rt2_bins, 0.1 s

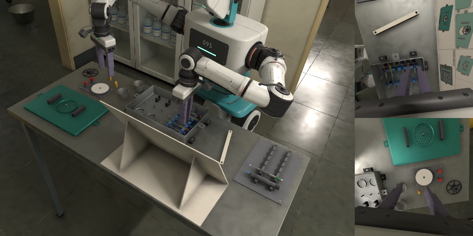R 456 -294 985, 0 0 -100, -12 -99 0, 70. L 406 128 948, 0 0 -100, 98 19 0, 20. Base. Camera 1078 686 1714, -56 -50 -66, -70 72 5

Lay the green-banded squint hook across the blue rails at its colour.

0 128 128 128 128 128 128 116 124 146 131 128 128 128 214 128 128 128
